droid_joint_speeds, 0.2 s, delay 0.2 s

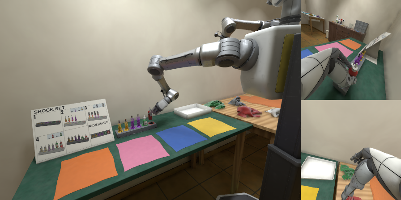R joints 106 41 -66 99 -104 94 -101, 561 31 498, 0 0 -100, 100 0 0, 104, tips 9 -10 133, 25 112 135, 7 113 135, -11 113 131. L joints 63 67 -98 85 -119 103 38, 470 587 119, 25 73 -64, 95 -32 0, 15, tips 15 -28 134, 17 -69 136, 7 -48 68, -11 -47 61. Torso joints 795. Base. Camera -537 626 482, 97 -4 -25, -6 -100 -6

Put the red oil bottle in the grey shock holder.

[0.00, 0.00, 0.00, 0.00, 0.00, 0.00, 0.00, 0.00, 0.000, 0.000, 0.000, 0.000, 0.000, 0.000, 0.000, 0.000, 0.000, 0.000, 0.000, 0.000, -0.05, 0.00, -0.01, 0.05, -0.01, -0.02, 0.07, 1.00, 0.000, 0.000, 0.000, 0.000, 0.000, 0.000, 0.000, 0.000, 0.000, 0.000, 0.000, 0.000, 0.000, 0.000, 0.000, 0.00]
